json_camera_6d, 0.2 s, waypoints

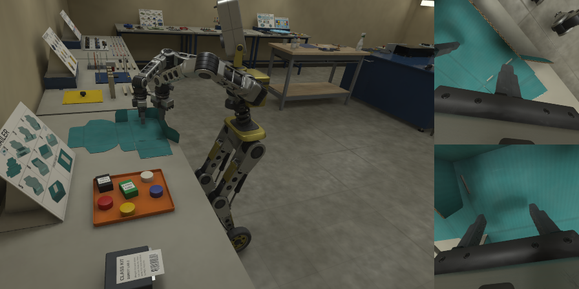R -420 -145 1498, -9 86 51, 38 50 -78, 80. L -279 -137 1360, -14 77 63, 80 46 -38, 0. Base. Camera 708, 9 -86 -50
{"right": {"position": [-0.420, -0.145, 1.498], "rotation": [0.922, -0.117, 0.369, 0.375, 0.502, -0.779], "gripper": 0.080}, "left": {"position": [-0.279, -0.137, 1.360], "rotation": [0.580, -0.450, 0.680, 0.803, 0.455, -0.384], "gripper": 0.000}, "base": [0.000, 0.000, 0.000]}

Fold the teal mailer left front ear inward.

{"right": {"position": [-0.418, -0.123, 1.510], "rotation": [0.922, -0.119, 0.369, 0.377, 0.497, -0.782], "gripper": 0.080}, "left": {"position": [-0.238, -0.135, 1.372], "rotation": [0.797, -0.275, 0.537, 0.596, 0.496, -0.631], "gripper": 0.000}, "base": [0.000, 0.000, 0.000]}
